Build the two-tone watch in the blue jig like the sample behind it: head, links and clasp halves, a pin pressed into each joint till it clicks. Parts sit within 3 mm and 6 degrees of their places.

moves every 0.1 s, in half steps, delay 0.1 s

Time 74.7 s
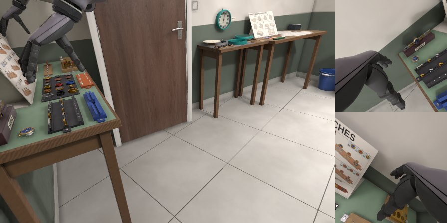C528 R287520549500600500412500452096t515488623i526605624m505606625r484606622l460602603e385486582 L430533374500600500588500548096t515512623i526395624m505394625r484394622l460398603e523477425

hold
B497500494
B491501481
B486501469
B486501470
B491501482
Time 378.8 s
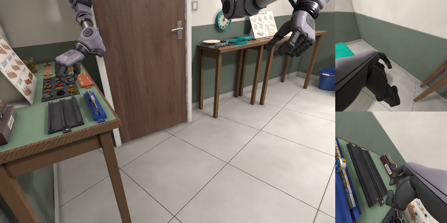C528 R395564443472595486457475413003t516533609i522560610m505544574r489540566l473538559e393487537 L577535395437577509505493600032t515486609i524421611m505457574r489460566l473462559e577504488

R503524500518486456500
R501522506513492475500
R502516507507496490500
hold
R498500499
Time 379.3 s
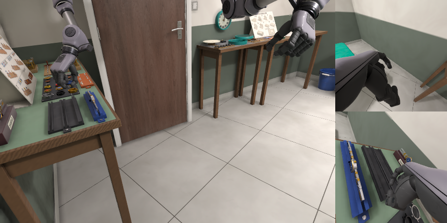C528 R397569444500600497462497408003t516533609i522560610m505544574r489540566l473538559e378470524 L577535395437577509505493600032t515486609i524421611m505457574r489460566l473462559e577504488

hold
R498498499500504500500
R500496497497520500500
R499492494494538501500
R500492500497554500500
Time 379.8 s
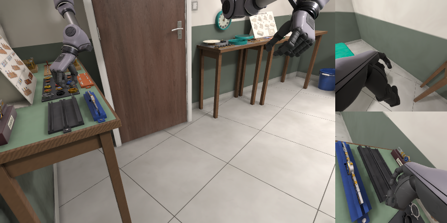C528 R396569443499600496453496412003t516533609i522560610m505544574r489540566l473538559e379471525 L577535394437577509505493600032t515486609i524421611m505457574r489460566l473462559e577504488

R498492506500566500500
R497496510503572500500
R497504510503576500500
R497512508503576500500
R498520506503570500500
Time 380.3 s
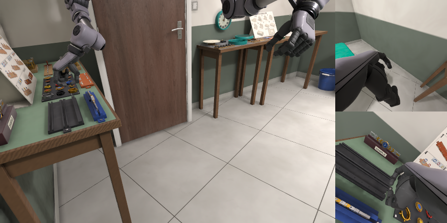C528 R395568445498600497410497458003t516533609i522560610m505544574r489540566l473538559e391488529 L577535395437577509505493600032t515486609i524421611m505457574r489460566l473462559e577504488

R498522503502548501500
R500522500502526501500
R500514500
hold
R499500502
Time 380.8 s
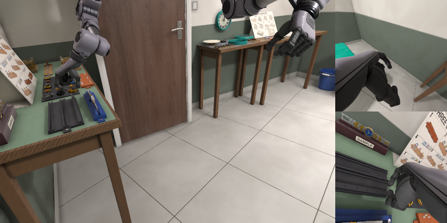C528 R395573445498600499401497487003t516533609i522560610m505544574r489540566l473538559e402501526 L577535394437577509505493600032t515486609i524421611m505457574r489460566l473462559e577504488

hold
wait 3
R509510504
R516520509
R514520508
R508514503
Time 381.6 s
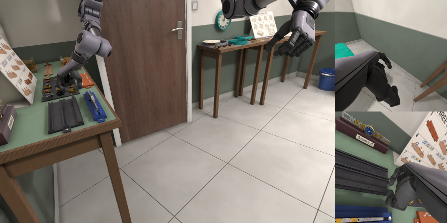C528 R397575447497600499401497487003t516533609i522560610m505544574r489540566l473538559e405503527 L577535394437577509505493600032t515486609i524421611m505457574r489460566l473462559e577504488

R503510500
R502510501
R503508500
R504504498
R503494500
